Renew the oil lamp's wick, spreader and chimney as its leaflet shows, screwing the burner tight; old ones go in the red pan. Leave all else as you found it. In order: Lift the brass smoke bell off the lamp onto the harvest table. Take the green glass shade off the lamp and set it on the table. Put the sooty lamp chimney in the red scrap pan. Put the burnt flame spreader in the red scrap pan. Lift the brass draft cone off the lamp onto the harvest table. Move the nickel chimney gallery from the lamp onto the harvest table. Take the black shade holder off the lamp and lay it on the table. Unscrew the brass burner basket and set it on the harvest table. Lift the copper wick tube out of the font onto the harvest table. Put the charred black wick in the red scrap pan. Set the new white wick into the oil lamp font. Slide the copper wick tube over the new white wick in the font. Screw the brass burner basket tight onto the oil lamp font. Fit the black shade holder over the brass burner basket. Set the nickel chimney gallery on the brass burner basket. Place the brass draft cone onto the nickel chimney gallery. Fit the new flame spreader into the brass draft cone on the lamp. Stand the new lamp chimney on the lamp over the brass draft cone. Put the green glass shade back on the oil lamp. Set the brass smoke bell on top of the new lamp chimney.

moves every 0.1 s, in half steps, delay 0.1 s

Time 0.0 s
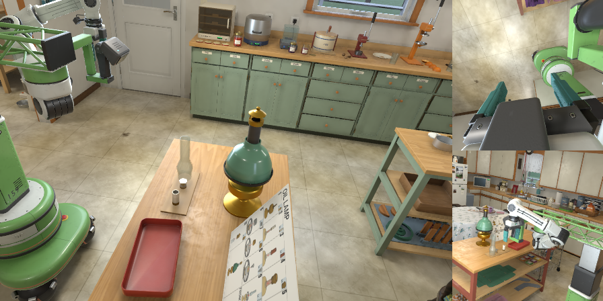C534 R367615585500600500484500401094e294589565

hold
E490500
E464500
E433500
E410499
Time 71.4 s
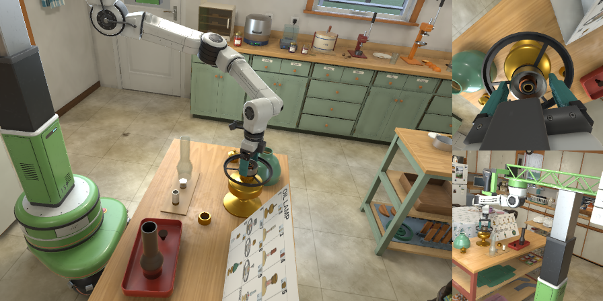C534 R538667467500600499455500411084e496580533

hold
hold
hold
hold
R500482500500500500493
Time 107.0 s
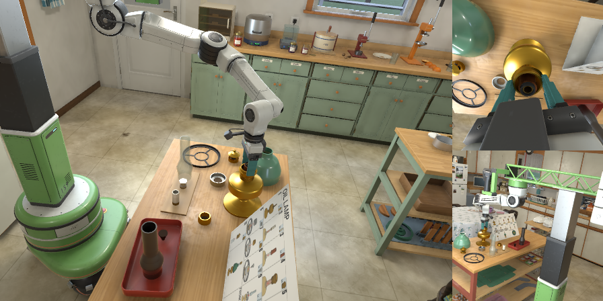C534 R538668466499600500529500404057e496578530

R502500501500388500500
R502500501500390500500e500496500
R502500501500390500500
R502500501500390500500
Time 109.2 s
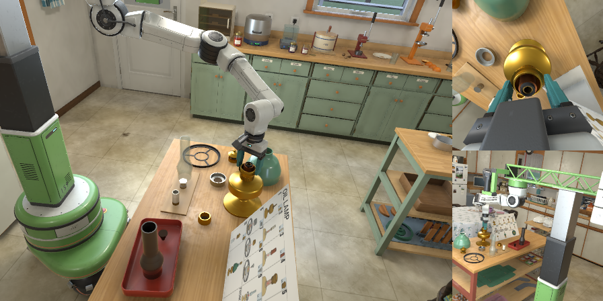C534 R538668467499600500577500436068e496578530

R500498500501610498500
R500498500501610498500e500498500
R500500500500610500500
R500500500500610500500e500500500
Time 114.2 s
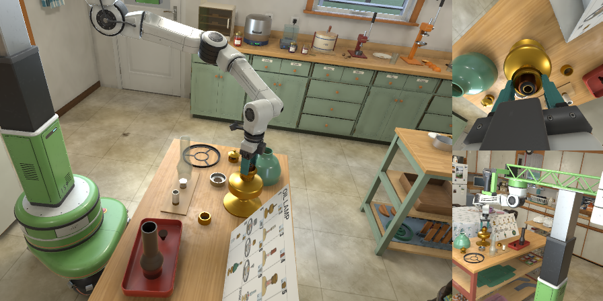C534 R538668467500600500460500408058e496578531

R500496500500394500500e501496498
R500496500500392500500
R500496500500400500500e502492501
R500498500500438500500
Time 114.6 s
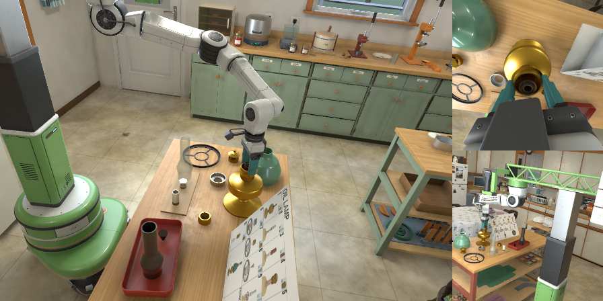C534 R538667466499600500538501408058e496578530

R500498500500478500500
hold
hold
R498484499
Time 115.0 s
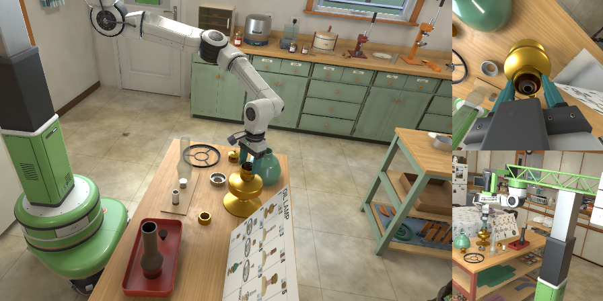C534 R538667467499600500562501422058e496577530

R498466499
R500446500
R499432502
R499424502500504500500e505452516
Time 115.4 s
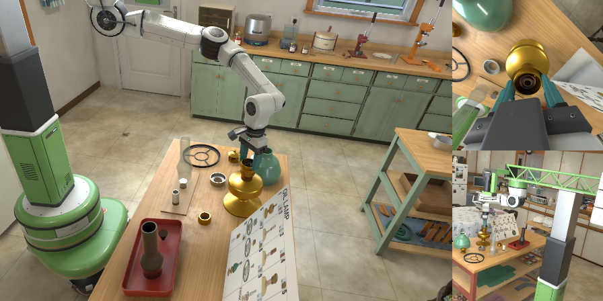C534 R538661466500600500562500421058e497573532

R494422499500510500500e504450515
R473424496500520500500e503448517
R447434494500530500500e501452525
R422462491500534500500
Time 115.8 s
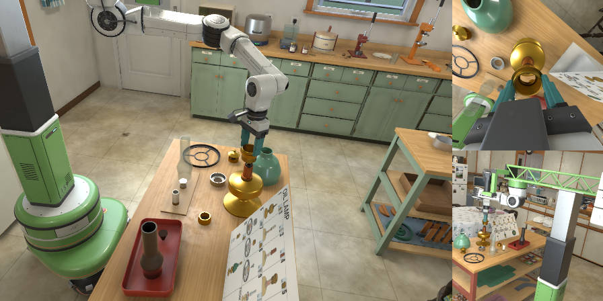C534 R535644466500600500556500417058e498563536

R409492491501534503500
R408520488501536503500e499498511
R418542491500536500500e501512498
R432564493500536500500e500530496
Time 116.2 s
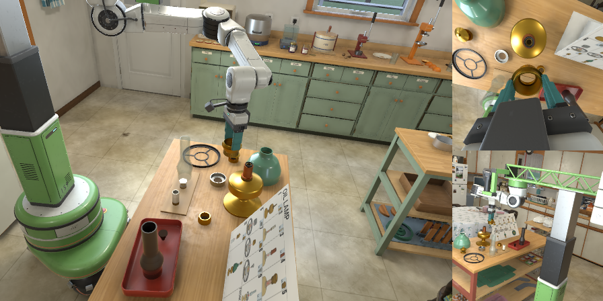C534 R517642464500600500532500405058e498559540

R447580494500536500500e500546487
R461590494499536502500e498552486
R470594497500536500500e497554479
R479594498500536500500e495556479
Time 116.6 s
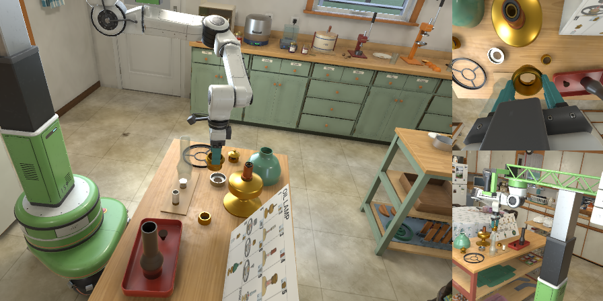C534 R505661463499600500502500400058e497570537

R483594498500534500500e492558480
R487596498500534500500e490558479
R491596500500536500500e487562476
R496590500500534500500e486556480
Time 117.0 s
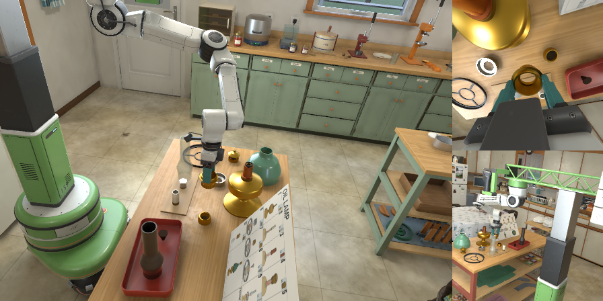C534 R502679462500600501479501402058e496580534

R497580501498530499500e486550480
R497560501499522497500
R498536499501514498500
R500516500500506500500
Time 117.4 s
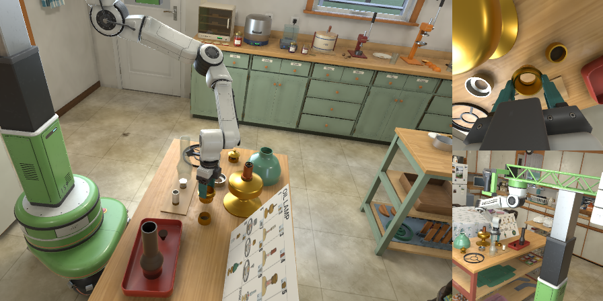C534 R501697462500600500458500409058e493591529

R500504500
hold
hold
R500498500
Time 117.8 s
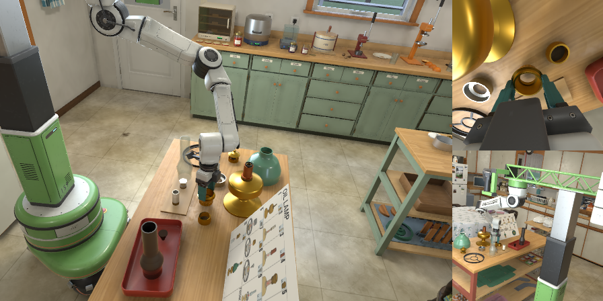C534 R501699462500600500455500411058e492592529

hold
R500500500
R500504500
R500508500
R499514502
R499514502
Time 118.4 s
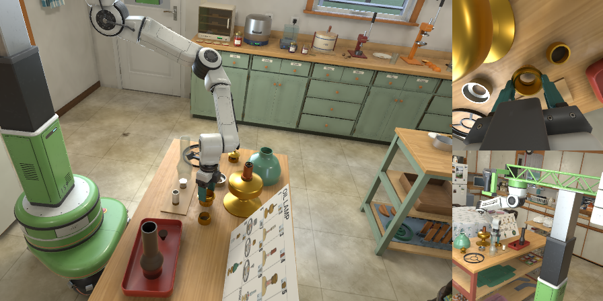C534 R501700462500600500455500410058e492593529

R500510500
R500506500500500500516
hold
R500500500
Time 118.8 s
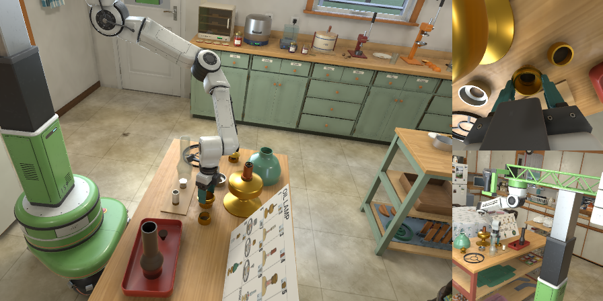C534 R501703462500600500456500410058e491595528

hold
hold
hold
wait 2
R500484500
